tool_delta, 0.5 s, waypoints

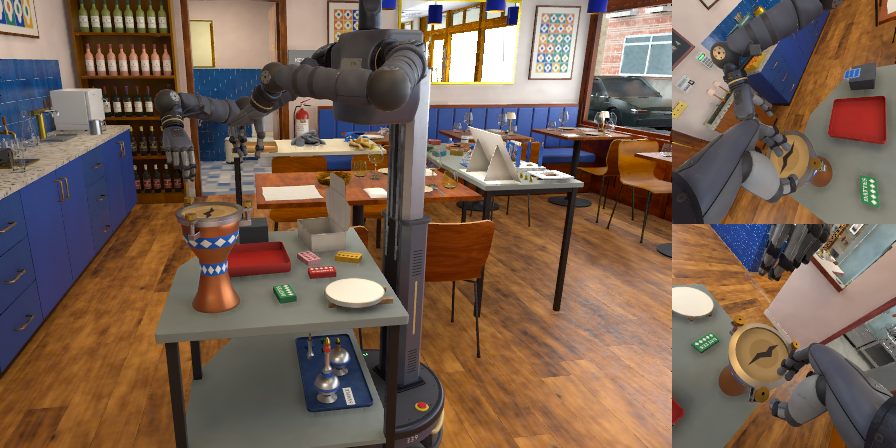R -422 303 1431, 0 100 0, 47 0 -88, 35, tips 15 22 124, 24 72 125, 6 72 125, -10 40 66, -21 39 59. L -230 229 1372, 0 100 0, 85 0 -53, 35, tips 15 -22 124, 24 -72 125, 6 -72 125, -10 -40 66, -21 -39 59. Base. Camera 666, 0 30 95, 100 0 0

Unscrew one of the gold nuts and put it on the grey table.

R500500523500500500501t500499500i500500500m500500500r500500501l500500500 L502482577500500567501t500501500i500500500m500500500r500500500l500500500
